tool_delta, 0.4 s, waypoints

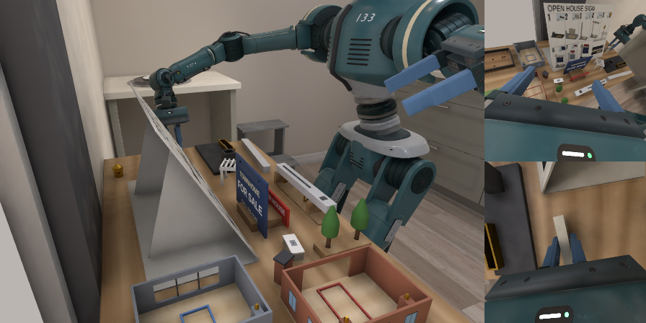R -209 355 919, 17 93 -32, -88 0 -47, 20. L 221 92 443, -82 54 19, 21 -3 98, 110. Base. Camera 394, 0 40 92, 100 1 0

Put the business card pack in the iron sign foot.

R501500496501500499480 L500500500 B500500500
